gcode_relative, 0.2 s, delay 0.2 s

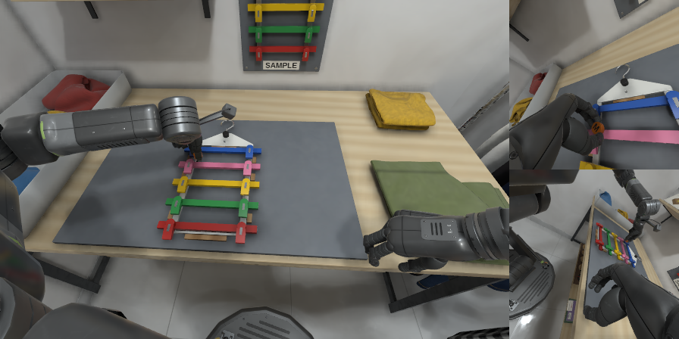R 299 -158 105, 0 0 -100, 7 100 0, 32, tips 15 23 125, 24 70 126, 6 71 126, -10 40 66, -21 39 60. L 470 323 70, 0 -1 -100, -74 -67 0, 16, tips 15 -30 124, 24 -61 126, 6 -61 125, -10 -42 56, -22 -42 51. Base. Head 18 47. Camera 106 25 531, 59 21 -78, 30 -95 -2

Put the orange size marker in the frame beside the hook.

T1 G91 G1 X0.2 Y-0.6 Z-0.2 A0.0 B0.0 C0.0 S32.4
T2 G91 G1 X33.9 Y-10.6 Z-2.2 A0.2 B-0.3 C12.0 S1.5
